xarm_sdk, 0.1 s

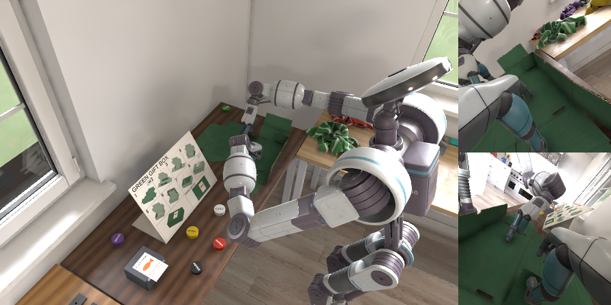R 759 -231 55, -5 15 -99, -19 97 15, 33, tips 23 21 140, 23 96 141, 8 54 93. L 633 -107 16, 0 -2 -100, -13 99 -2, 93, tips 20 21 148, 22 -129 153, 8 -55 93. Base. Camera -73 1025 1361, 44 -57 -69, -79 -62 1
right.set_servo_cartesian([759.3, -231.1, 54.6, 171.1, -0.9, -168.5])
right.set_gripper_position(239)
right.move_thumb(22.7, 21.4, 140.0)
right.move_index(23.0, 96.5, 141.3)
right.move_middle(8.3, 53.8, 92.7)
left.set_servo_cartesian([633.0, -106.8, 16.0, -179.1, 0.0, -172.4])
left.set_gripper_position(661)
left.move_thumb(20.4, 21.4, 147.8)
left.move_index(21.9, -128.5, 153.0)
left.move_middle(8.3, -54.6, 93.4)
base.move(0.0, 0.0, 0.0)

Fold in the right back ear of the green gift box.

right.set_servo_cartesian([759.3, -218.4, 31.1, 170.2, -1.0, -168.5])
right.set_gripper_position(244)
right.move_thumb(21.3, 20.3, 140.5)
right.move_index(23.4, 95.8, 141.7)
right.move_middle(8.3, 53.3, 91.9)
left.set_servo_cartesian([631.7, -102.2, -8.8, -184.8, -0.4, -172.4])
left.set_gripper_position(553)
left.move_thumb(21.4, 21.3, 147.8)
left.move_index(23.2, -112.4, 157.0)
left.move_middle(8.4, -53.9, 93.6)
base.move(0.0, 0.1, 0.0)
